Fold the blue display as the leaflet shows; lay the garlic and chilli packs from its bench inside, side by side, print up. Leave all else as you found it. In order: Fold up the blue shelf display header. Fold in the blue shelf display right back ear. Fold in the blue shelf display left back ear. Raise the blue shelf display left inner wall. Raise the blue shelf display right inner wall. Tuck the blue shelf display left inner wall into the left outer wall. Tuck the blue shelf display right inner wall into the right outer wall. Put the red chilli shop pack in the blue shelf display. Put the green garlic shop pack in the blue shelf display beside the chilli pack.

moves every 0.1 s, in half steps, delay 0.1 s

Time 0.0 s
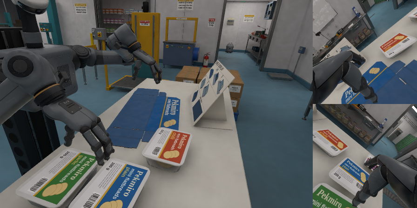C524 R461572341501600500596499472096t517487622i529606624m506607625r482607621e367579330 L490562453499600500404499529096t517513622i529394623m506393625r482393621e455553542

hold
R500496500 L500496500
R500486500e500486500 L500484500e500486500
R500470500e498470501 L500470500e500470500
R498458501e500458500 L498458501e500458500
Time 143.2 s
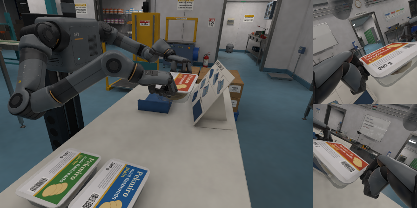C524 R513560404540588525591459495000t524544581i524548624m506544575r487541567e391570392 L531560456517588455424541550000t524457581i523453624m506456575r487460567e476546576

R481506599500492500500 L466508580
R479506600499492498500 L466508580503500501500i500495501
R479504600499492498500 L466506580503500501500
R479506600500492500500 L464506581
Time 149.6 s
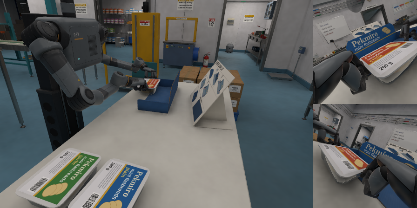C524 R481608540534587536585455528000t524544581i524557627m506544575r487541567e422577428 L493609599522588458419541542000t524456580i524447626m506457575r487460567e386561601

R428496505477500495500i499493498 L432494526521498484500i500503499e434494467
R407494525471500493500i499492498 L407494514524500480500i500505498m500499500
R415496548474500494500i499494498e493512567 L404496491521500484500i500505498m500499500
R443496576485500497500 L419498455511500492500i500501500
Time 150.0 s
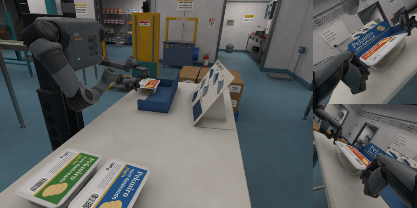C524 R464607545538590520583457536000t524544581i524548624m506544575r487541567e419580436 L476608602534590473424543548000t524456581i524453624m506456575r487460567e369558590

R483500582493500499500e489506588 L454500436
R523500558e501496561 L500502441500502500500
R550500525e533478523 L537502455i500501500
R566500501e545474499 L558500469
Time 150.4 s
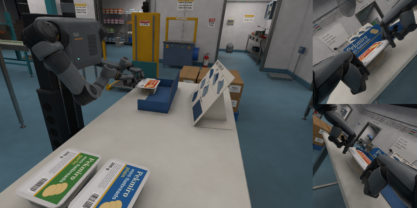C524 R466607557539591516583458538000t524544581i523547624m506544575r487541567e421578450 L473608590535590474424543549000t524456581i524452624m506456575r487460567e363558584

R570500487i500498499e535480488 L566498480
R568500483e537476484 L568500486
R567500484e552460483 L568498486
R567500484i500502501e562450485 L567498484
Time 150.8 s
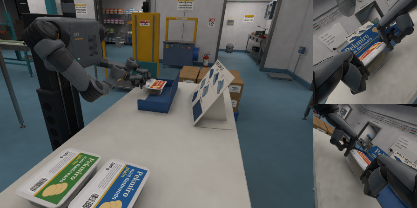C524 R479607555538591517583458537000t524544581i523545623m506544575r487541567e427575448 L486608587534590474424543549000t524456581i523453624m506456575r487460567e370561589

R567500484e559448486 L568500486
R568500483e547454490 L567500484
R548486488e541454491 L549486489
R504458495e535460490 L507458501
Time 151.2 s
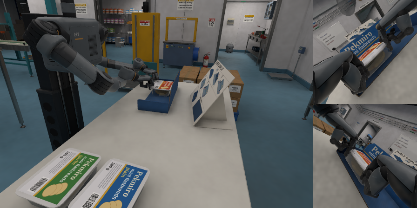C524 R494607551538591517583458537000t524544581i524547624m506544575r487541567e442562445 L501608584534590474424543549000t524456581i523453624m506456575r487460567e384564596

R473440501e531460490 L475440509
R464442501e526466493 L465440512
R473460501e514478497 L475458509499500498500
R489484501 L490482503
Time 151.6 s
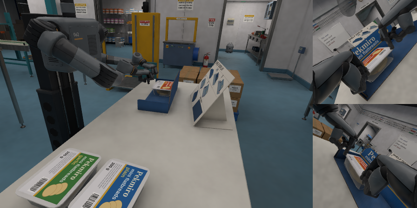C524 R488595551538591517583458537000t524544581i524547624m506544575r487541567e447555443 L495596586535590474424543549000t524456581i523453624m506456575r487460567e378559598

R500496500
hold
hold
hold
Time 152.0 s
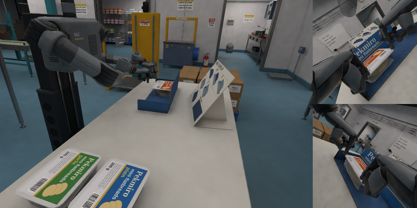C524 R488595551538591517583458537000t524544581i524547624m506544575r487541567e447555443 L496596586535590474425544549000t524456581i523453624m506456575r487460567e378559597

hold
L497500499
R498502501
R498500501
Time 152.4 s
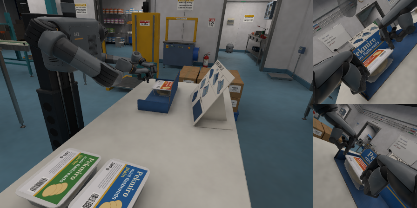C524 R488595551538591517583458537000t524544581i524547624m506544575r487541567e447555443 L495596586535590474425544549000t524456581i523453624m506456575r487460567e377559597

hold
hold
R500478500 L500476500
R500454496 L500450500
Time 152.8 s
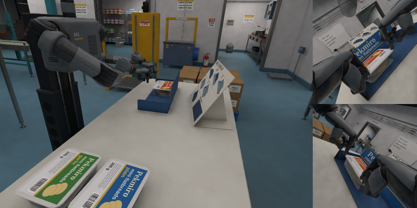C524 R488595552538591517583458537000t524544581i524547624m506544575r487541567e447555444 L495595586535590474424544549000t524456581i523453624m506456575r487460567e377559597

R501436477499500503500 L502430499
R503430455497500504500e516474457 L503424496e500474521
R504448427497500506500e509476433 L505444493
R505472404498502508500e496484413 L507470492
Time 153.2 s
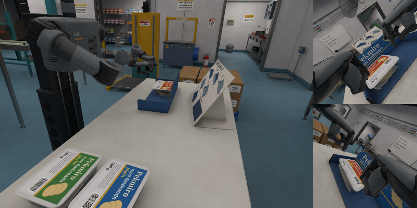C524 R488581545537592516583460538000t524544581i524547624m506544575r487541567e449551438 L496581585535590474425543549000t524456581i523453624m506456575r487460567e377553601

R506486394496504509500e487488405 L509484491
R506488394496504509500e481484406 L509484491
R506488397496502509500e475482407 L508484493
R507488396496502509500e467476406 L506486494
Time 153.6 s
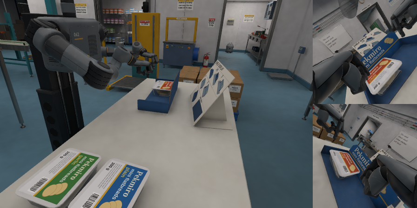C524 R490577520530594513587467537000t524544581i524547624m506544575r487541567e445547414 L498577584535590474424543549000t524456581i523453624m506456575r487460567e379551604

R506490394496502509500e460472410 L506486494
R505488392496502509500e453468414 L507484492
R505488395497502511500e448464417 L507484492
R506488397496502509500e445458423 L508486493
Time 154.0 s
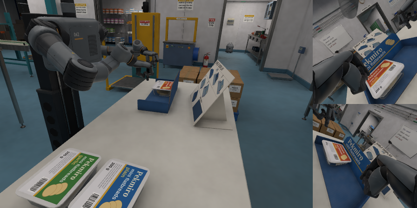C524 R491575500525596511589473537000t524544581i524547624m506544575r487541567e438542399 L499574582535590474424543549000t524456581i523453624m506456575r487460567e380550605

R507488396494504510500e442450427 L508486493
R507488396494504510500 L508486493
R505488395496502509500 L507484492
R505488395497502511500 L507484492
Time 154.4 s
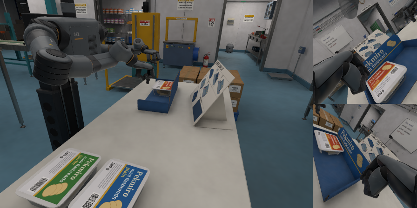C524 R492572477518598507591480536000t524544581i524547624m506544575r487541567e425532383 L501571581535590474424543549000t524456581i523453624m506456575r487460567e381549607

R506488397497502511500 L507486492
R507486396496502509500e431434465 L508486493
R507486396496502509500e433432473 L508486493
R507488396496502509500e438438481 L508484493
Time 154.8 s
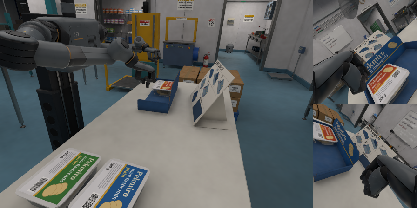C524 R493569451511599504593489535000t524544581i524547624m506544575r487541567e406516371 L502567579534590474424543549000t524456581i523453624m506456575r487460567e384547609

R506488397496502509500 L508484493
R506488397496502509500 L508486493
R506488397496502509500 L507486492
R507488400496504509500 L505486493
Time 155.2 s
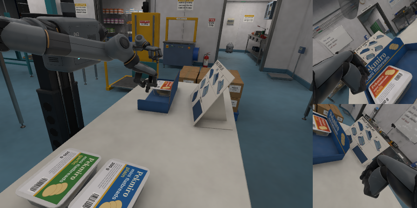C524 R494566428504600501594495534000t524544581i524547624m506544575r487541567e395506370 L504564577535590474424543549000t524456581i523453624m506456575r487460567e385545611

R505490420498502508500 L504488495
R504492444498502505500 L505492497
R502496470 L504496498
R500500491499500503500
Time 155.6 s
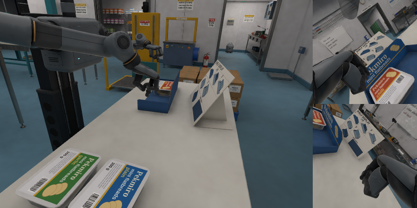C524 R495565415501600500595499532000t524544581i524547624m506544575r487541567e391502370 L505562577535590474424543549000t524456581i523453624m506456575r487460567e387544612

R500500500
hold
hold
L502498495499500498500
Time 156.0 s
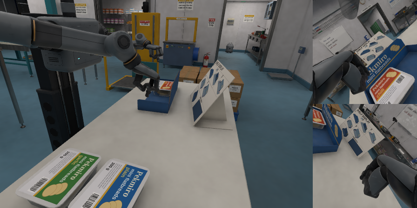C524 R495565415500600500595500532000t524544581i524547624m506544575r487541567e391502370 L505562577535590474424543549000t524456581i523453624m506456575r487460567e387544612

L507492487498504492500
L513482474495508487500e510508501
L521474464494510481500e516504505
L526466452493510474500e522510502
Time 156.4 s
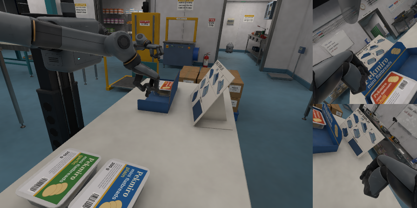C524 R495565415500600500595500532000t524544581i524547624m506544575r487541567e391502370 L507559573540587470430550551000t524456581i523453624m506456575r487460567e388545611

L531458444490510469500e525516500
L536452440488510465500e532518501
L541446437485508465500e539520501
L544446438484504463500e543520499
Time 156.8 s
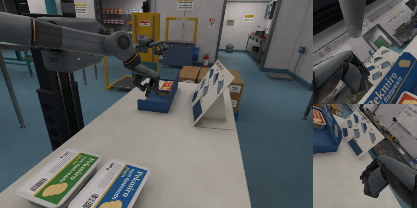C524 R495565415500600500595500532000t524544581i524547624m506544575r487541567e391502370 L515549560556573461447568551000t524456581i523453624m506456575r487460567e393548612

L545450439485498465500e546520498
L545460444489494472500e548522497
L547474447493490479500e552520495
L548494449498486488500e553518494
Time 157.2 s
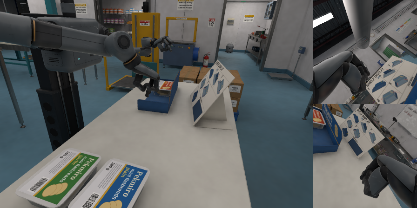C524 R495565415500600500595500532000t524544581i524547624m506544575r487541567e391502370 L527538546572553456465583543000t524456581i523453624m506456575r487460567e407552612

L547518447504484498500e555516493
L543538440511486508500e561514492
L538556432516488521500e569514488
L529564423515492533500e575516480
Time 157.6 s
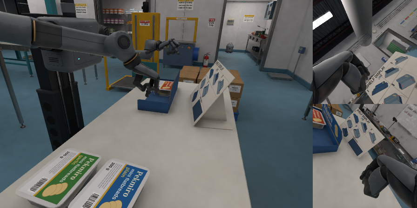C524 R495565415500600500595500532000t524544581i524547624m506544575r487541567e391503370 L537546534573560467456578544000t524456581i523453624m506456575r487460567e421555610

L521552421509496541500e582516471
L511536419504498546500e586514465
L497526415504502546500e586508462
L482522412508508544500e584502461
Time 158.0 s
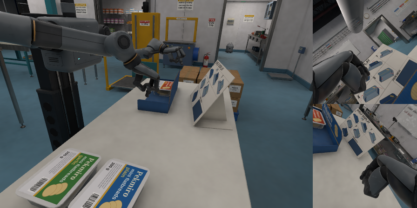C524 R495565415500600500595500532000t524544581i524547624m506544575r487541567e391502370 L539556519554579471436561546000t524456581i523453624m506456575r487460567e434558605

L468522415513514541500e578496460
L455518422518518538500e572490461
L448514430521520534500e567484464
L445510441523520531500e561482465
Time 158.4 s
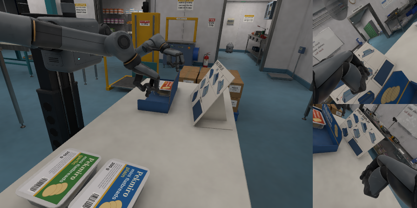C524 R495565415500600500595500532000t524544581i524547624m506544575r487541567e391502370 L529562499523595478427531561000t524456581i523453624m506456575r487460567e455557595

L446508454523520526500e553482467
L450504466523518522500e544482472
L457502475520516516500
L465500482516514512500
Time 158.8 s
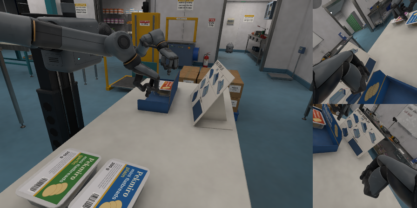C524 R495565415500600500595500532000t524544581i524547624m506544575r487541567e391502370 L518563492505600493433508574000t524456581i523453624m506456575r487460567e464553589

L474502489512512509500
L483500493508508507500
L492500498
hold
